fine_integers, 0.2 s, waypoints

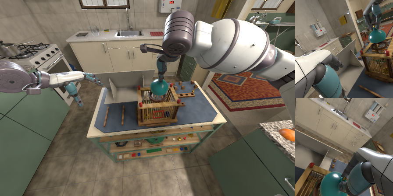R 624 -192 332, 1 -1 -100, 96 -29 2, 2, tips 21 44 153, 24 76 155, 9 56 78. L 647 182 277, 8 -28 -96, -72 65 -25, 119, tips 21 14 152, 30 -129 154, 5 -130 155. Base. Head -14 46. Camera 210 -18 628, 68 -17 -72, -24 -97 0
62383,-19156,33225,25113,18654,128,236,2118,4365,15334,2377,7648,15505,897,5634,7820,64654,18208,27739,12147,-28194,4556,11900,2105,1412,15168,2980,-12938,15362,537,-12985,15477,0,0,0,-2377,7983

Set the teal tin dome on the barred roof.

62409,-18628,31125,25162,18698,259,0,2255,5519,15011,2538,6560,15116,897,5636,7810,64579,18099,27854,12145,-28206,4575,11900,2103,1343,15228,2969,-12872,15362,529,-12955,15470,1,-15,0,-2376,7983
